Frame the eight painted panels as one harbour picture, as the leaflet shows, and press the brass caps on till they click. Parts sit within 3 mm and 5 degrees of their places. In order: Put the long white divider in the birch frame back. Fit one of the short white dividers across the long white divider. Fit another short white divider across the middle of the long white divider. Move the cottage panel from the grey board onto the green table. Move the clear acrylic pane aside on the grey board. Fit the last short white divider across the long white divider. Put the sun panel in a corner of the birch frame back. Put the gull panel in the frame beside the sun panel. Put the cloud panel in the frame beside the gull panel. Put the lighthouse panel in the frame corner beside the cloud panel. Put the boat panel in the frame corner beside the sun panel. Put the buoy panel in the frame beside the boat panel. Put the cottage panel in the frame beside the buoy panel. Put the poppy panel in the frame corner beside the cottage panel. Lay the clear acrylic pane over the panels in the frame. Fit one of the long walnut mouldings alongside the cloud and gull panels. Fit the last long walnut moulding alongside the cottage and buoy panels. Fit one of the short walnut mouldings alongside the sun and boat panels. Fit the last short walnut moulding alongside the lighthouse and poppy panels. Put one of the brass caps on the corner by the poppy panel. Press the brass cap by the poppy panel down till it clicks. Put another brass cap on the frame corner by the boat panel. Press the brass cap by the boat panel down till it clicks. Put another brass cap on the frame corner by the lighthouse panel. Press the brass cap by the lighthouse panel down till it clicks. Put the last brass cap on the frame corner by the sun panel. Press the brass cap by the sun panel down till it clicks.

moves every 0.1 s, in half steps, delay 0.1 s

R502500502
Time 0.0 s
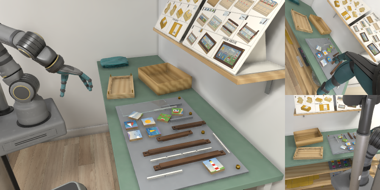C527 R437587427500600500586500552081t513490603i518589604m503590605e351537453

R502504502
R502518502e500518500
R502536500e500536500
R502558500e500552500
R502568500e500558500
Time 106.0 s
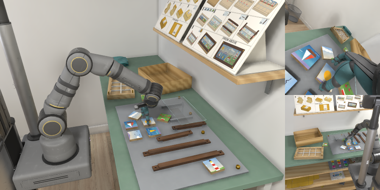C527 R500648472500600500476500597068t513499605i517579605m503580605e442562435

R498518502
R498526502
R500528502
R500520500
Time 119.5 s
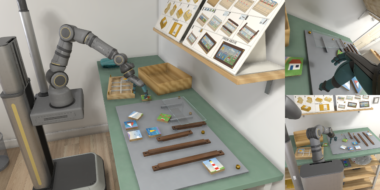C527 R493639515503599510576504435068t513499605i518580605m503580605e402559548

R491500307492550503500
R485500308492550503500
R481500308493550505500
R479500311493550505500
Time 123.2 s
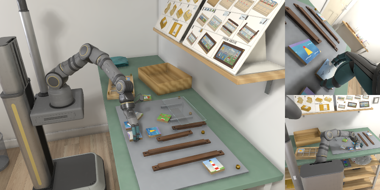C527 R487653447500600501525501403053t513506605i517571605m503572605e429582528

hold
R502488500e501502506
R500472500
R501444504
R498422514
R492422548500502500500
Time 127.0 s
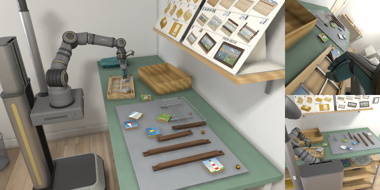C527 R468639583500600508509508401005t513529604i518547605m503547606e387577586

Rt499500500i500498500m500501499
R501500494498502500500t500494500i500510500m500511500
R500498486498506498500t500488500i500517500m500516500
R501498471493514497500t500484500i500520500m500517500
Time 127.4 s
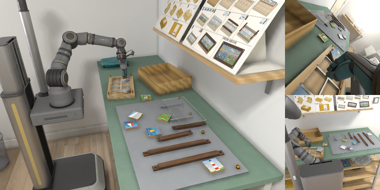C527 R468639583500600508509508401004t513529604i518545606m503546605e387577586

R500498455489524496500t500482500i500520500m500518500
R502498439485532495500t500482500i500518500m500518500
R500498429483538493500t500484500i500515500m500517500
R501498423480540491500
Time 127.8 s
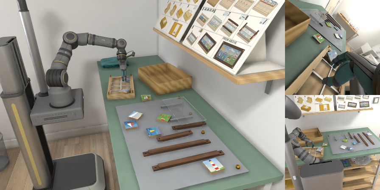C527 R468638577502600504500504400048t513509605i518570606m503569605e388578587

R500498419480542491500
R502498420480542491500
R502498420481542493500
R502502429483536493500
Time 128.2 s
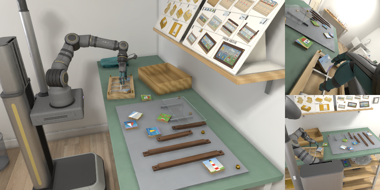C527 R468638566506600493479495402068t513499605i518579606m503580605e391580588

R500506441485530495500
R499514460489520496500
R500522476
R502522487
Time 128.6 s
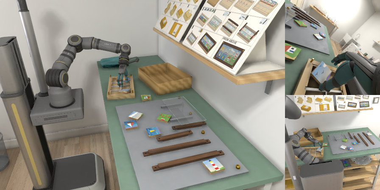C527 R468639556507598484462488408068t513499605i518579606m503580605e394584589

R501516496
hold
hold
hold
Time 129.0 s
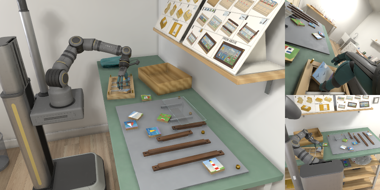C527 R468642555507598482460486409068t512499605i518579606m503580605e395585590

R502506498
R501514496
R501524494500502500500
R503530491
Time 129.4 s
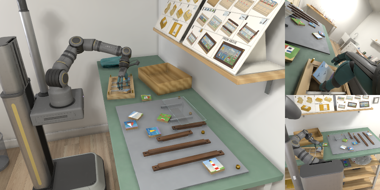C527 R468643555507598482460486409068t513499605i518579606m503580605e395585590

R503530491
R501526492
R501518494
hold
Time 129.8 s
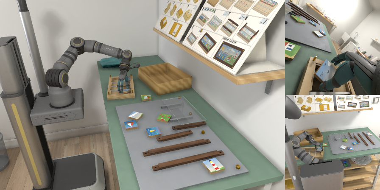C527 R468647554507598482460486410068t512499605i518579606m503580605e397587591

hold
Rt500502500i500499500m500497500
Rt500504500i500497500m500495500
Rm500495500
Rt500504500i500497500m500495500
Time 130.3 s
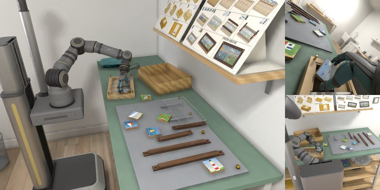C527 R468648553507598482460486410064t513501605i518578606m503577605e397587591

Rt500504500i500497500m500495500
Rt500504500m500495500
Rt500499500i500497500m500499500
hold
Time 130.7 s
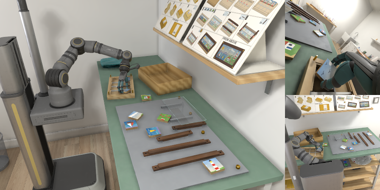C527 R468648553507598482460486410056t513504605i518574606m503572605e397587591

Ri500497500
Ri500497500
Rt500499500
Rt500504500i500500499m500499500
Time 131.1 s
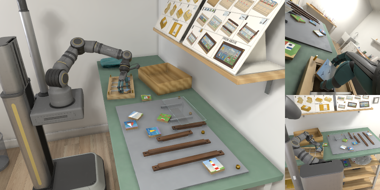C527 R468648553507598482460486410057t513502605i518571606m503572605e397587591

Rt500510500i500497499m500497499
Rt501515500i500494500m500495499
Ri500493500
Rt501514499i500490499m500493499
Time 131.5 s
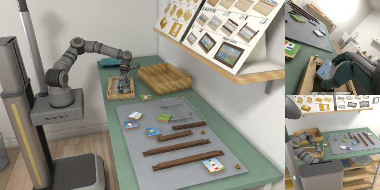C527 R468648553507598482460486410054t513505605i518572605m503572605e397587591

Ri500490499
hold
Ri499492500
hold
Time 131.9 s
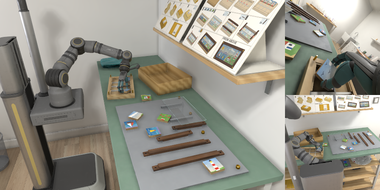C527 R468648553507598482460486410053t513505605i518570605m503571605e397587591

hold
R500488500
R500474502
R500452512502494500500
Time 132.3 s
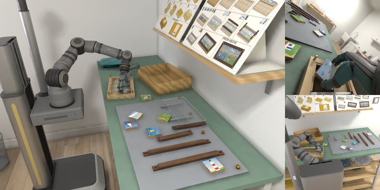C527 R468648553507598482460486410053t513505605i517571605m503571605e397587591

R499438531509486503500
R499448573517466505500
R497464614528450509500
R497484645535434512500
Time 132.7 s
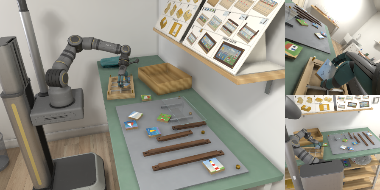C527 R468640559507599487468490406053t513505605i517571605m503571605e394583589

R494496655539430514500
R495510635535440512500t499514500
R496526604526454510500e487494498
R499536565517472507500
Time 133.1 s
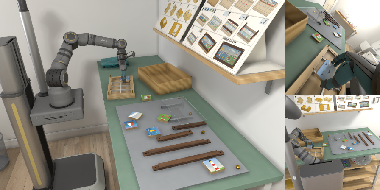C527 R467640582502600507501507400053t513505605i517571605m503571605e388578587

R500540533
R500530512504494501500
hold
hold
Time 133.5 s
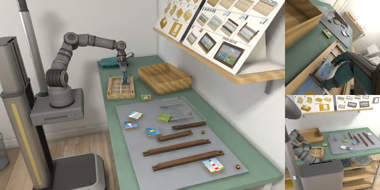C527 R467645588499599512510512401053t512505605i517570605m503571605e388579588

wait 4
R502498498
hold
R504498497
hold
R502500498
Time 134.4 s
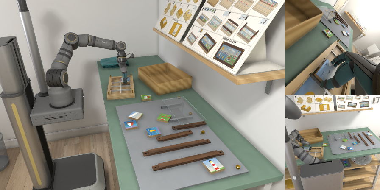C527 R467645588499599512510512401053t512505605i517570605m503571605e388579588

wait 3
R501506496
R499512496
R499516496
R502514498
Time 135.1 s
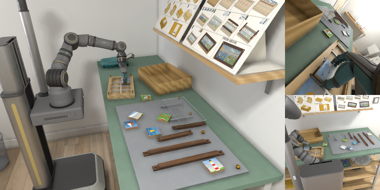C527 R467646588499599512510512401053t512505605i517570605m503571605e388579588

R504510499
R508506499
R506504499t501514499i501492500m500495500
R504504497
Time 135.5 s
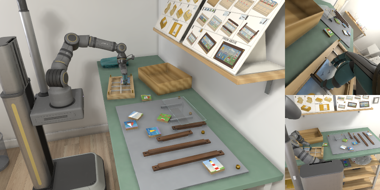C527 R467648588499599512510512401053t512505605i517570605m503571605e389580588

R501504496
R501504494t501511500i500494500m500496500
R503502493t500503500i500498500m500498500
Rt500499500i500501500m500501500
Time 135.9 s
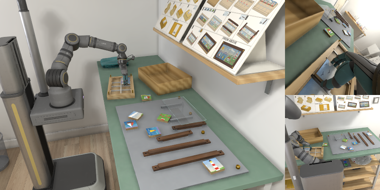C527 R468649587499599512510512401053t512505605i518571606m503571605e389580588

R501500496t500499500m500502500
Rt500499500i500502500m500503500
Rt500499500i500503500m500503500
Rt500498500i500503500m500503500
